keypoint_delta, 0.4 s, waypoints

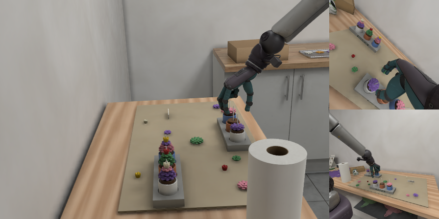R 214 432 1103, 0 100 0, -99 -1 -13, 54, tips 15 12 125, 24 81 126, 6 82 126, -10 40 66, -22 39 59. Base. Camera 575, -2 36 93, 100 5 0

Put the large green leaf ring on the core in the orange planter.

R434487517506499498496500508t500500500i500500500m500500500r500500500l500500500 B500500500
